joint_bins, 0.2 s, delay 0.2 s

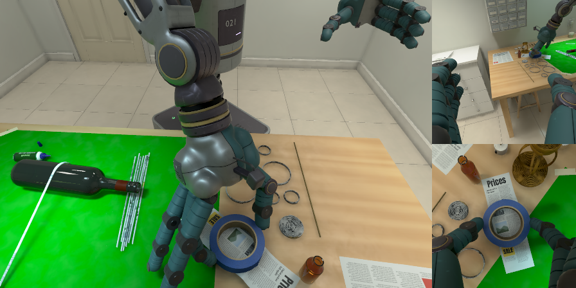R joints 50 57 24 84 103 -19 -59, 800 -592 795, 44 -6 -89, -14 -99 0, 103, tips 0 -62 232, 37 164 206, 0 70 235, -37 164 207. L joints 27 52 1 121 -81 -63 77, 682 64 1007, 57 -81 -16, -82 -55 -15, 202, tips 0 120 232, 37 -117 234, 0 -117 234, -37 -117 234. Torso joints 158. Camera 935 -770 1262, -54 48 -70, 66 75 0

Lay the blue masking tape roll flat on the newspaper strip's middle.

128 129 128 127 127 128 128 112 128 128 128 128 128 128 128 128 128 128 128 128 128 128 128 128 128 128 128 255 128 128 128 128 128 128 128 128 128 128 128 128 128
